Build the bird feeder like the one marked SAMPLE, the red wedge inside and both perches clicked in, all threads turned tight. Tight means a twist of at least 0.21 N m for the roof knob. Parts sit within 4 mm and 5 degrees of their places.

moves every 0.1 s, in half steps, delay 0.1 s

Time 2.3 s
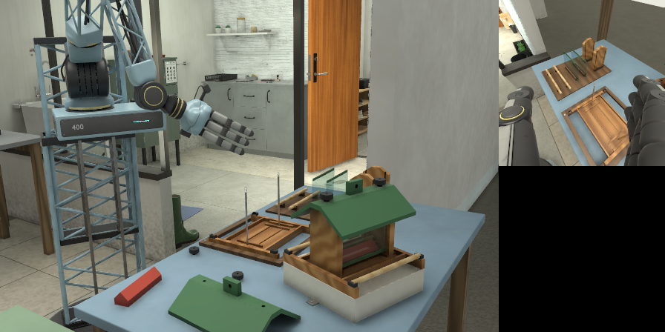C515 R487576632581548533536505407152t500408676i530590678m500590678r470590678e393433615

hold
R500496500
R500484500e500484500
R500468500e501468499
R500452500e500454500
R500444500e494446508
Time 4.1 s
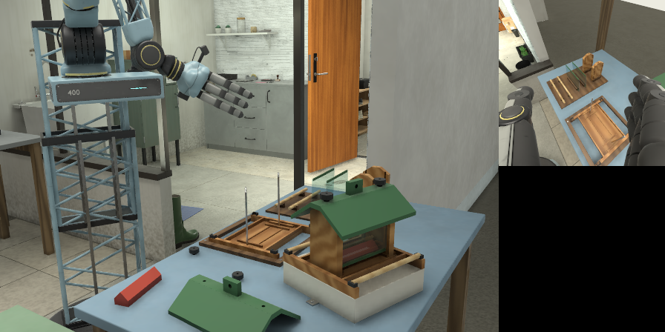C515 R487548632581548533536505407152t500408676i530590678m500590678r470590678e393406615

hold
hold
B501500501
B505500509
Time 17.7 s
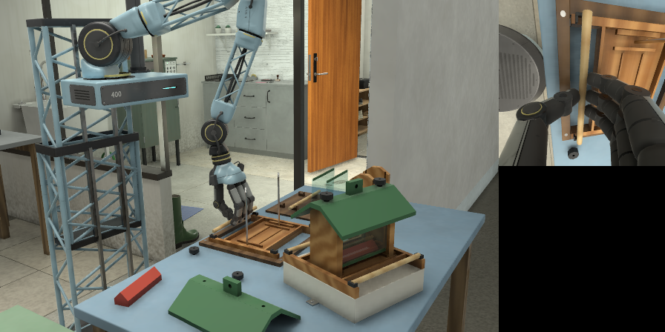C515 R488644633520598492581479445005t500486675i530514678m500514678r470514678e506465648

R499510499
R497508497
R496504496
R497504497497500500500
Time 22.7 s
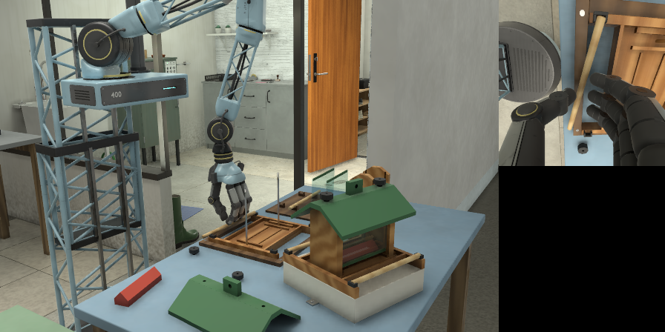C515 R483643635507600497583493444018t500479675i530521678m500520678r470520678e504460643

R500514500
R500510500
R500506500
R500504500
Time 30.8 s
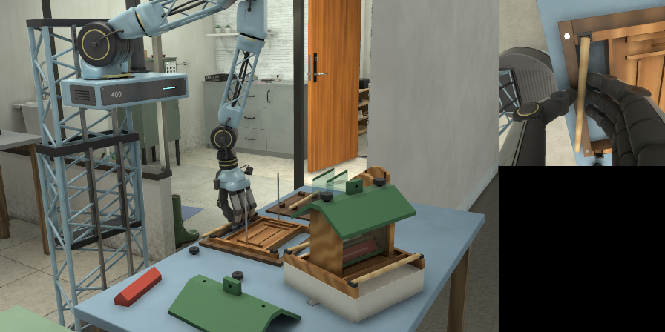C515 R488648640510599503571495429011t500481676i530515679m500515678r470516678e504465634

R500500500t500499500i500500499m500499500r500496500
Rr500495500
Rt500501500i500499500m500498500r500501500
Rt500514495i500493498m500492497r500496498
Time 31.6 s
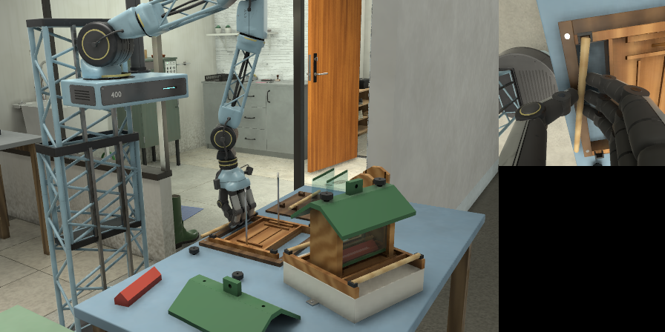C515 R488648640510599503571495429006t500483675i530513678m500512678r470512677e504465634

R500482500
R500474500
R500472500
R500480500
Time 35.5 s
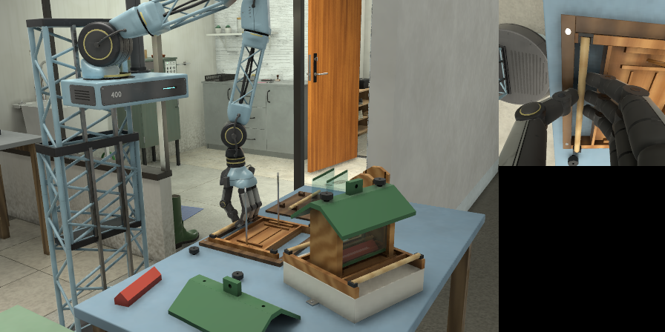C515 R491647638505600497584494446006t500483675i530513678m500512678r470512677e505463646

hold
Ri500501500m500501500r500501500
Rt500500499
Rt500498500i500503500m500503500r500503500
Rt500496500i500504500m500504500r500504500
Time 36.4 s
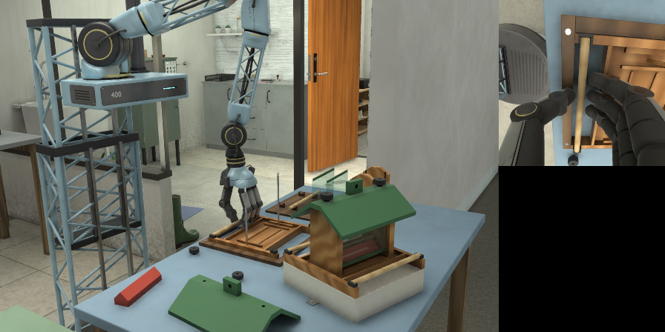C515 R491647638505600497584494446019t500478675i530519678m500519678r470519678e505463646

R500488500
R500478500
R493472499
R465472490
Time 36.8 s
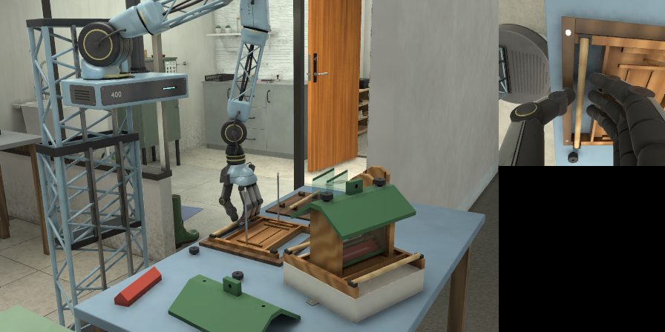C515 R492644638505600497584494446019t500478675i530520678m500520678r470520678e504461646

R441478480499500496500
R448494481
R477504491
R497508500
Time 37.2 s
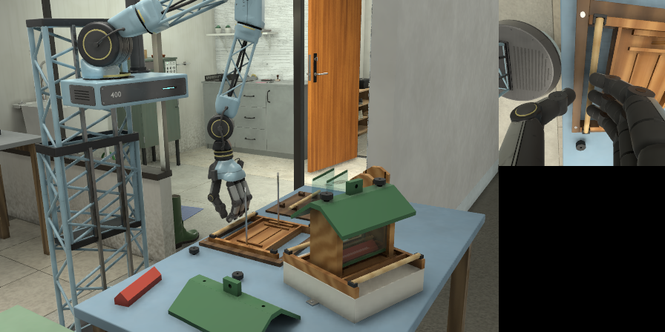C515 R483641635507600497584492446019t500478675i530520678m500520678r470520678e503458644

hold
hold
hold
hold
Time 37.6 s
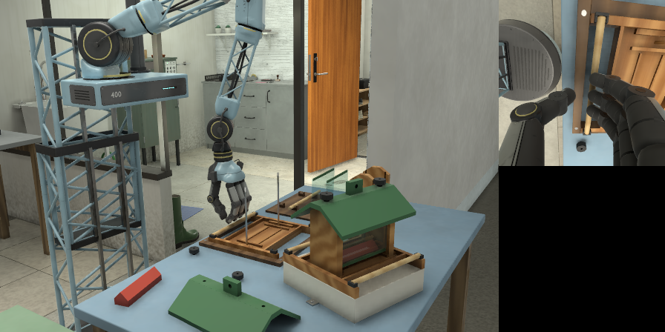C515 R483642635507600497584492446019t500478675i530520678m500520678r470520678e503459644

hold
R500504500
R500510500
R500512500
R500510500
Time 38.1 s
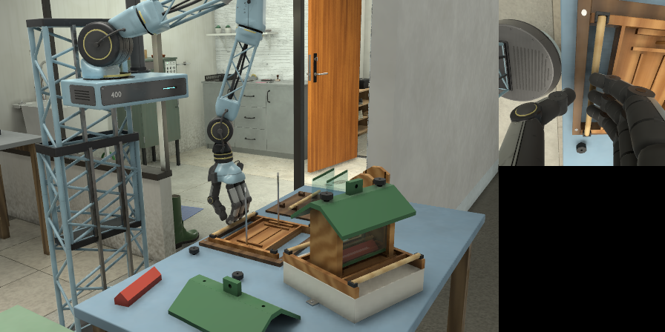C515 R483643635507600497584492446018t500478675i530519678m500519678r470520678e504460644

R500512500
R500516500i500501501r500501501
R501516499i500502501m500503501
R501518499r500503502
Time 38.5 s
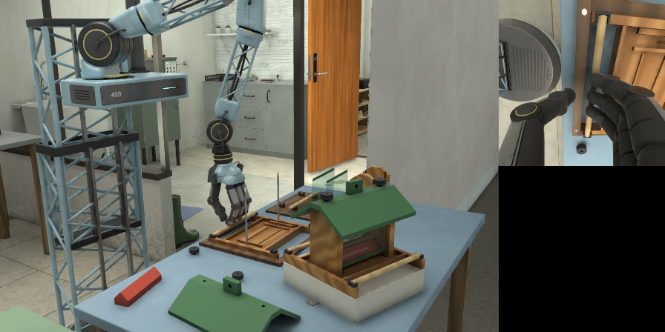C515 R483643635507600496584492446017t500478675i530518677m500518677r470518677e504461645

R501520499i500504502m500504502
R500520500i500505502m500505502r500505502
Rm500506502r500506503
Ri500506503m500506503
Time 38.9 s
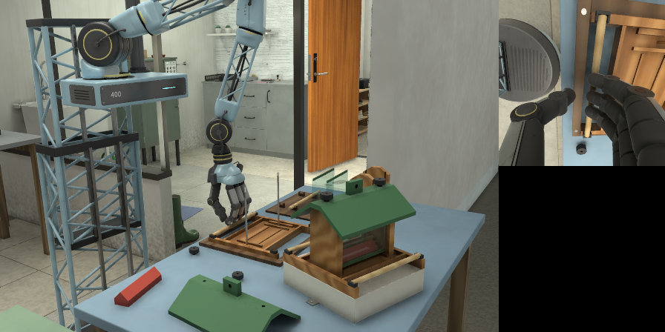C515 R483643635508600496584491446017t500478675i530518677m500517676r470517676e505462645

R501520499i500506503m500507503r500507503
Ri500507504r500507504
Rm500507504
R501508499t500498501i500509504m500510504r500510504
R503484497i500510504m500510504r500511504
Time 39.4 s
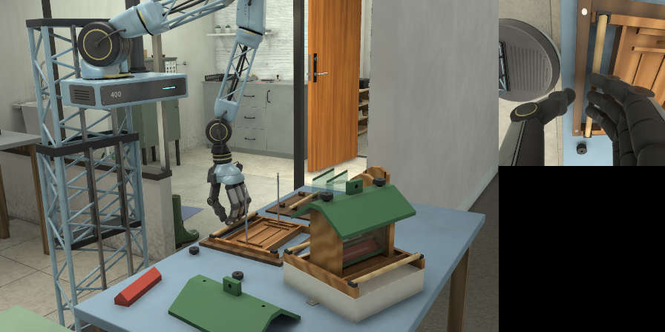C515 R482643635508600496584491446017t500478675i530518677m500518677r470518677e505462646

R517460509501500496500t500499500i500510503m500510503e482454507
R535438530497500480500r500506501e480442556
R551442554493500467500i500497498m500497498r500497498
R559464565492500455500i500494497m500494497r500494497
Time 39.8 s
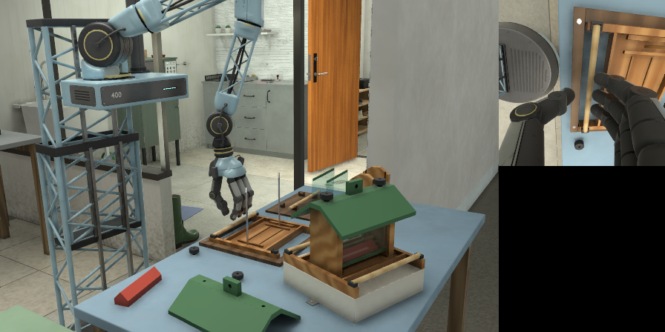C515 R486636637513599496583487446028t500476676i530528681m500528681r470528681e502455649

R566484567490500448500
R572494570493500445500m500497499
R579498577498500449500
R583504578502500465500e507540572
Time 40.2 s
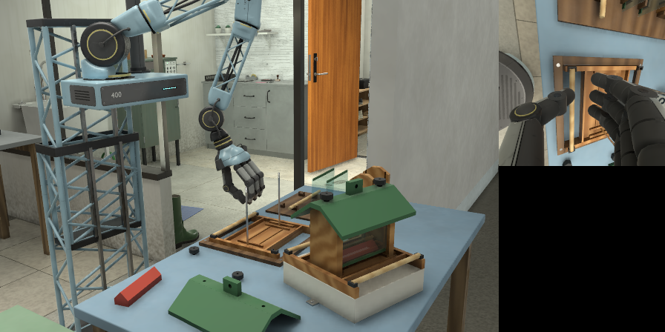C515 R501631653547588490572455447023t500477676i530522678m500522678r470522678e504462674

R586504578504500482500e493510561
R589504581506500492500
R587502580504500499500
R587504577504500510500
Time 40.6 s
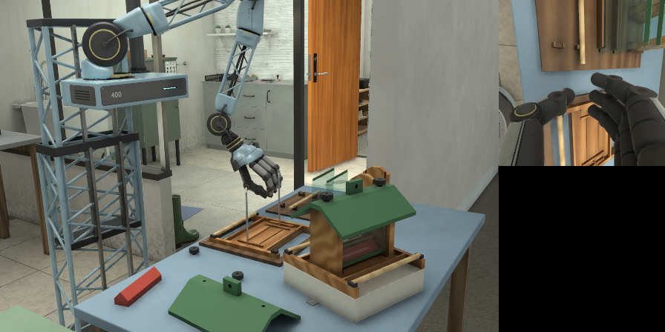C515 R516631667557582492566448446022t500476676i530522678m500522678r470522678e503462682

R587502577503500520500
R577500567500500528500
R566500558498500533500
R560498553498500535500
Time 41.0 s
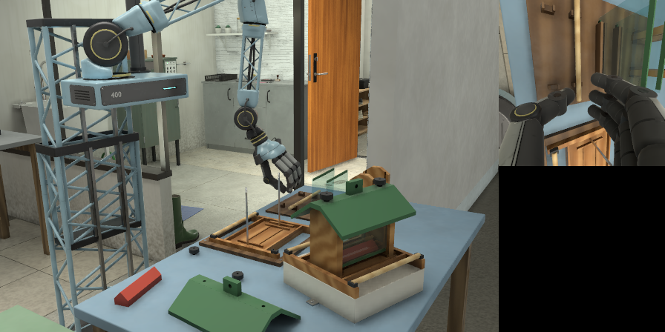C515 R533632682548588493572457445022t500476676i530522678m500522678r470522678e498455690

R560500556497502537500
R566500558496502535500
R562500560496500527500
R551500548496500516500
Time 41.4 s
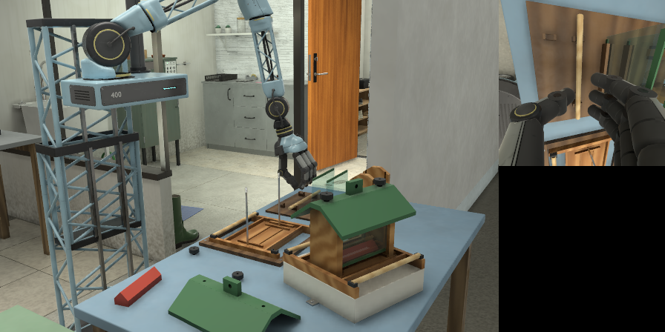C515 R545633693525596491580474445022t500476676i530522678m500522678r470522678e493455705

R531500528
R513500513499500501500
hold
hold
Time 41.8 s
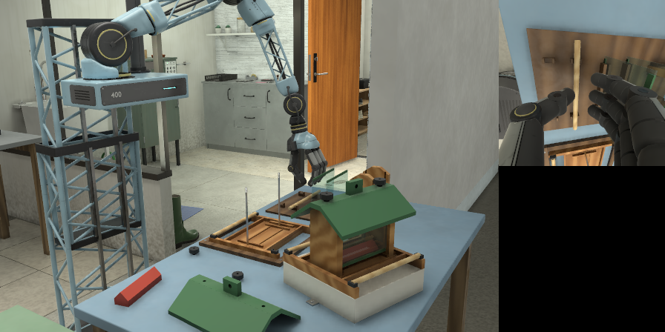C515 R552633700518598489581479446022t500476676i530522678m500522678r470522678e490460716

R499500499
R499502499
R493516490
R486532477
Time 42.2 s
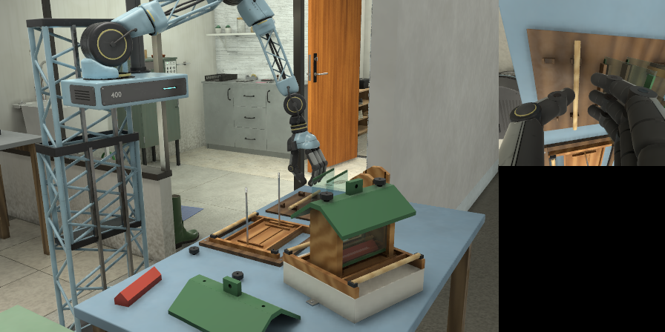C515 R552633700518598489581479446022t500476676i530522678m500522678r470522678e490460716

R479552467
R479560465
R483556477
R493544490
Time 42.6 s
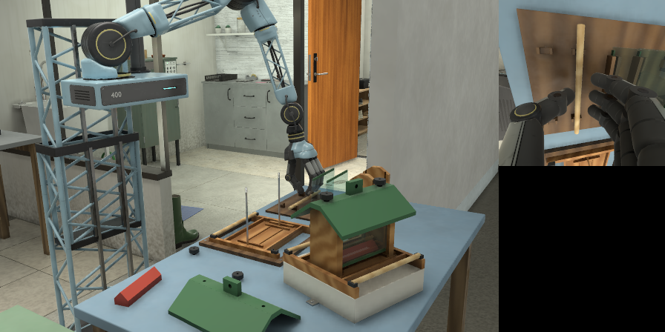C515 R549642694518598489581479446022t500476676i530522678m500522678r470522678e494466711

R499524501
R500510500
hold
hold
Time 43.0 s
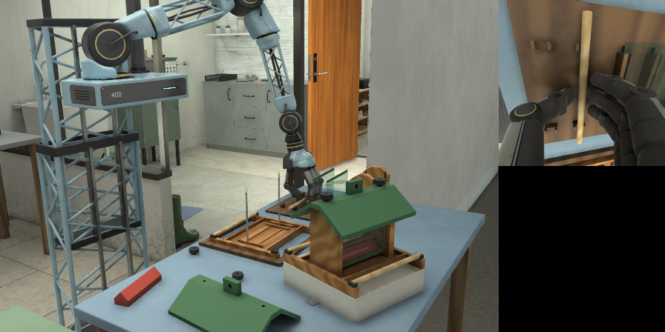C515 R548648693518598489581479446022t500477675i530522678m500522678r470522678e497471710

Rt500500501i500499500m500498500r500499500
Rt500504500i500495500m500495500r500495500
hold
Rt500505500i500495500m500495500r500495500
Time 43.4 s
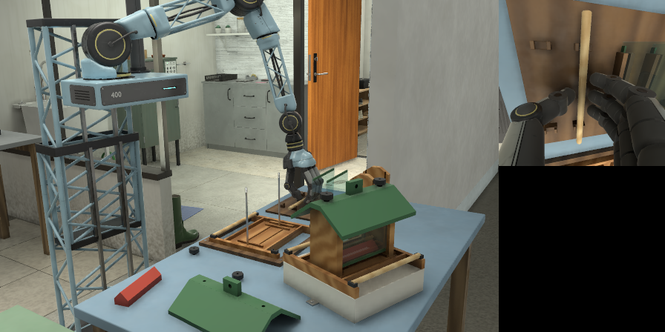C515 R548648693518598489581479446018t500478676i530520678m500519678r470520678e497471710

Rt500504500i500495500m500495500r500495500
Rt500504500i500495500m500495500r500495500
Rt500504500i500495500m500495500r500495500
Rt500500501i500499500m500499500r500499500
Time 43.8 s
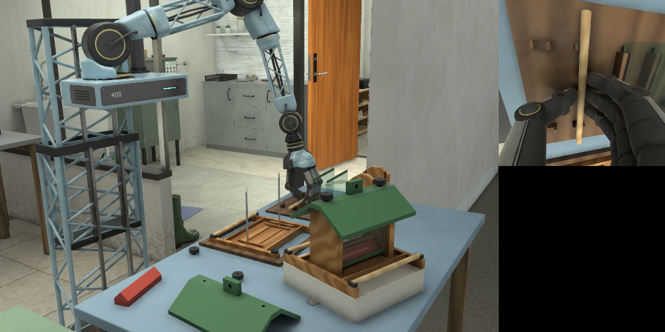C515 R548648693518598489581479446009t500482676i530514678m500514679r470514678e497471710

Rt500511495i500495497m500494497r500495497
Rt500523489i500489495m500488495r500489495
Rt500532482i500484493m500483493r500484493
R500488500m500484493
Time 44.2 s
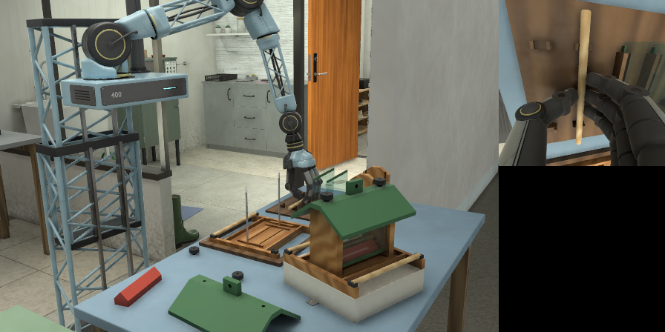C515 R548648693518598489581479446006t500484675i530513677m500513678r470513677e497471710

R499478499i500484493r500484493
R500474500m500483493
R499478499t500529484
R500486500
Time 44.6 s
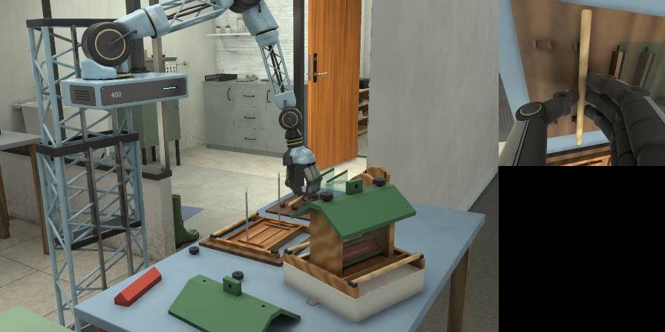C515 R548644693518598489581479446006t500484675i530513677m500513678r470513677e496468710

hold
hold
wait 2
R499474499
R499448499
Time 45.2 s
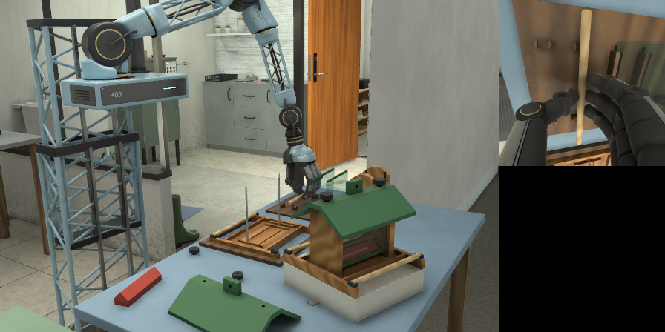C515 R548643693518598489581479446006t500484675i530513677m500513678r470513677e495466710

R499414493
R497398486
R496388473
R492390463
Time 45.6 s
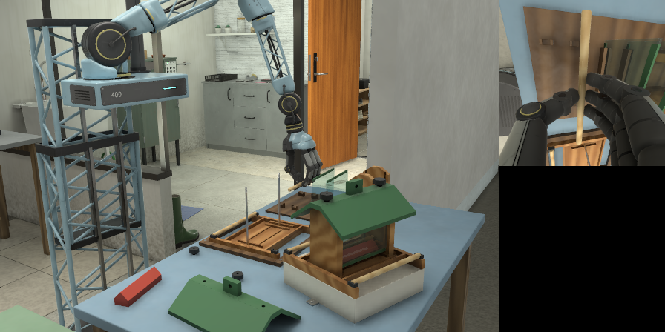C515 R548628692518598489581479446006t500484675i530513677m500513678r470513677e490454709

R489398446
R488408431500500500500
R484426412
R481444401
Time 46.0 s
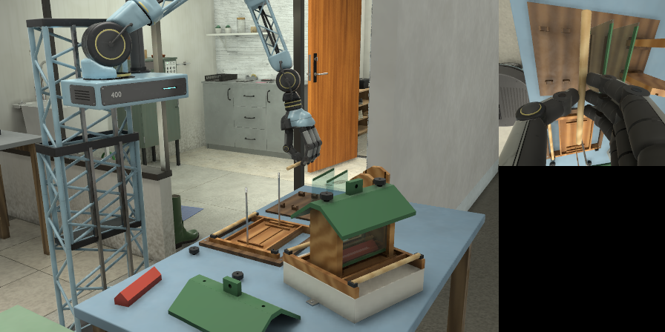C515 R546605680519598489581478446006t500484675i530513677m500513678r470513677e481432697

R480464391501500501500
R480480388
R480490382
R478494384
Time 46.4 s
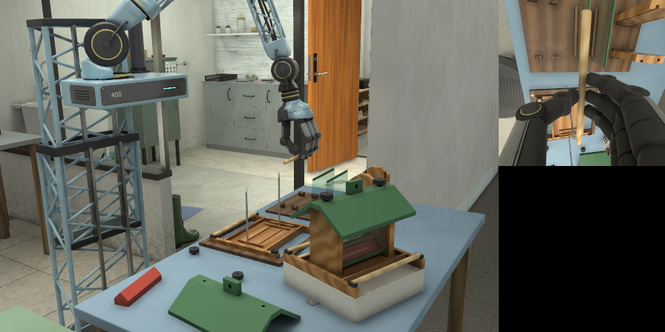C515 R543599661519598490582479446006t500484675i530513677m500513678r470513677e481426682

R478492384
R475496384
R477500385501500499500
R480510385
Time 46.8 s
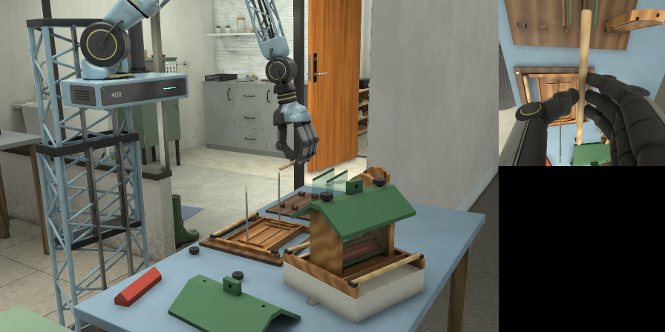C515 R538598637519598490582479446006t500484675i530513677m500513678r470513677e482423661

R481526390
R481548398
R484570415
R486588429501500499500
